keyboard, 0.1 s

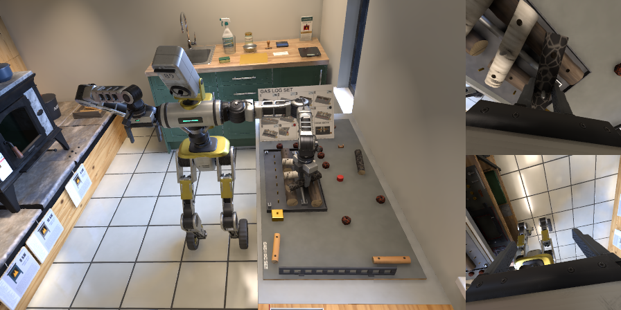R -434 697 1094, 0 100 0, -100 0 5, 110. L 231 932 1021, 0 100 1, 46 1 -89, 33. Base. Camera 1037, -5 60 80, 100 9 0

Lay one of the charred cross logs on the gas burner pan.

L> x10
